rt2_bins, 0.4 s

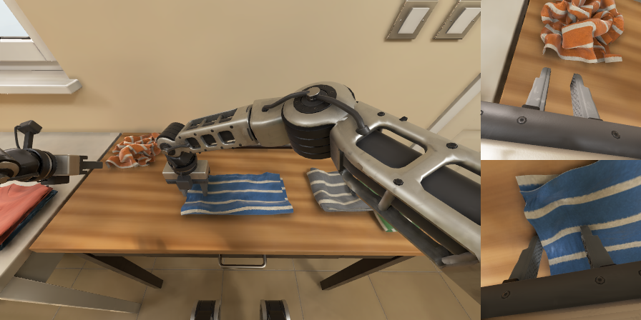R 417 141 813, 1 -2 -100, -1 -100 2, 52. L 456 437 894, 68 0 -74, 0 -100 0, 29. Base. Head 0 46. Camera 120 0 1260, 70 0 -72, 0 -100 0

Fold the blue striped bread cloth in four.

0 128 122 128 127 128 128 176 128 128 128 128 128 128 189 128 128 128 128 128
